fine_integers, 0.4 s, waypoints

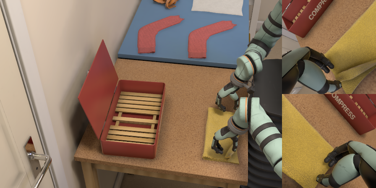R 238 14 51, -27 0 -96, 96 1 -27, 28, tips 13 19 105, 18 60 105, 3 60 105. L 237 223 52, -27 0 -96, -96 -1 27, 28, tips 13 -19 105, 18 -60 105, 3 -60 105. Base. Camera 303 1125 1039, 18 -74 -65, -98 -21 -4
23788,1420,5101,-20659,-20765,2844,2843,1276,1911,10460,1800,5996,10522,345,6033,10542,23663,22273,5220,20782,-20636,-2869,2843,1274,-1879,10451,1821,-5965,10549,324,-6000,10521,0,0,0

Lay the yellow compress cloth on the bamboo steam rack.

24936,1468,6476,-20458,-20557,3216,2816,1267,1848,10461,1803,5994,10524,345,5980,10530,24845,22295,6532,20563,-20422,-3212,2890,1269,-1893,10449,1826,-5969,10547,327,-6014,10526,-7,-4,0
